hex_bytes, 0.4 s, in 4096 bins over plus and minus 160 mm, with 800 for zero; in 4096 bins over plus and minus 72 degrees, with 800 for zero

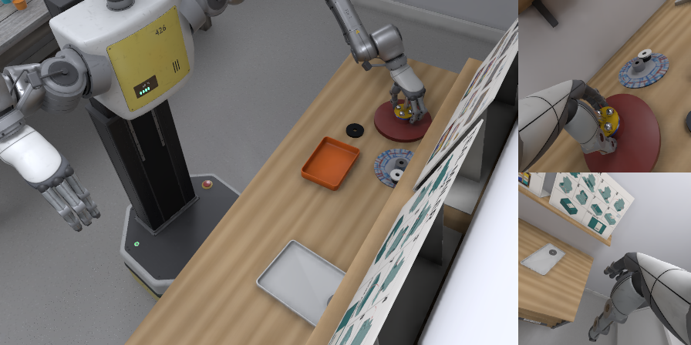R -379 691 512, 0 100 0, 73 0 -68, 104, tips 9 -10 133, 25 112 135, 7 113 135, -11 113 131. L 369 1140 1112, 4 100 -5, -63 6 78, 61, tips 12 -12 134, 26 -90 136, 7 -89 135, -11 -44 72. Base. Camera 1187, -6 78 62, 100 7 0

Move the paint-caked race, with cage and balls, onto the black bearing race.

800800800800800800000800800800800800800800800800800800800800800800800800800AD28017F97F48018318017FD81D803800800800800800800
